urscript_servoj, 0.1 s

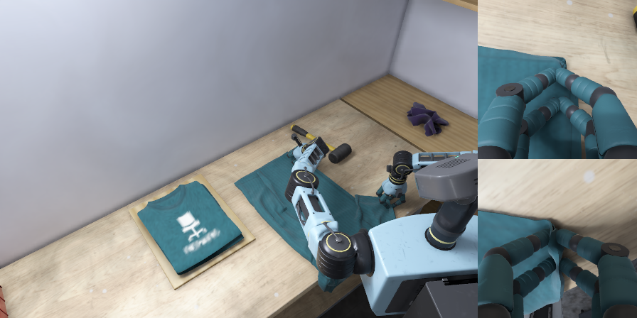R joints 92 34 -108 101 -92 74 -19, 453 -115 894, -1 -1 -100, -6 -100 1, 0, tips 18 -10 128, 19 6 127, -19 8 128, -19 -8 128. L joints 83 13 -106 43 -125 54 -1, 742 211 909, 60 28 -75, 57 -80 16, 0, tips 19 4 132, 19 -6 133, -19 -2 130, -19 7 133. Torso joints 716. Base. Camera -397 480 2049, 71 -1 -71, -7 -100 -5
servoj([1.6073, 0.5984, -1.8862, 1.7675, -1.6009, 1.2886, -0.3374]) # right
rq_move(255) # right
set_thumb([0.018, -0.010, 0.128]) # right
set_index([0.019, 0.006, 0.127]) # right
set_middle([-0.019, 0.008, 0.128]) # right
set_ring([-0.019, -0.008, 0.128]) # right
servoj([1.4411, 0.2274, -1.8467, 0.7573, -2.1772, 0.9465, -0.0128]) # left
rq_move(255) # left
set_thumb([0.019, 0.004, 0.132]) # left
set_index([0.019, -0.006, 0.133]) # left
set_middle([-0.019, -0.002, 0.130]) # left
set_ring([-0.019, 0.007, 0.133]) # left
set_torso([0.716])
set_base([0.000, 0.000, 0.0000])

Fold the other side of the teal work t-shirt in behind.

servoj([1.6049, 0.5965, -1.8879, 1.7650, -1.6023, 1.2872, -0.3374]) # right
set_thumb([0.018, 0.007, 0.119]) # right
set_index([0.019, -0.018, 0.112]) # right
set_middle([-0.019, -0.018, 0.112]) # right
set_ring([-0.019, 0.017, 0.112]) # right
servoj([1.4571, 0.2287, -1.8511, 0.7695, -2.1734, 0.9658, -0.0460]) # left
rq_move(250) # left
set_thumb([0.019, 0.010, 0.131]) # left
set_index([0.019, -0.010, 0.131]) # left
set_middle([-0.019, -0.010, 0.131]) # left
set_ring([-0.019, 0.010, 0.131]) # left
set_base([0.000, 0.000, -0.0001])
